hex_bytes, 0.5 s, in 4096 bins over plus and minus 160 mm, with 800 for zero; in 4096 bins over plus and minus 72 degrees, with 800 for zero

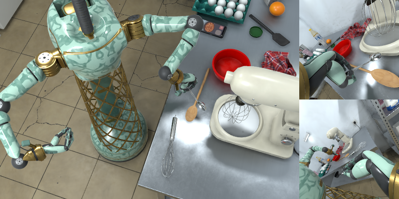R -346 1163 448, 39 5 92, 89 26 -39, 0, tips 11 34 104, 18 40 105, 3 41 105. L 130 1266 671, 11 98 -15, -82 0 -57, 0, tips 15 -28 91, 16 -44 92, 5 -33 62. Camera 2273, -3 90 44, 100 3 0

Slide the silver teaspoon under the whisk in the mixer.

802803805800800800FFF8008008008008008008008008008185FA8F082F83677CFFF800800800800800800800800800
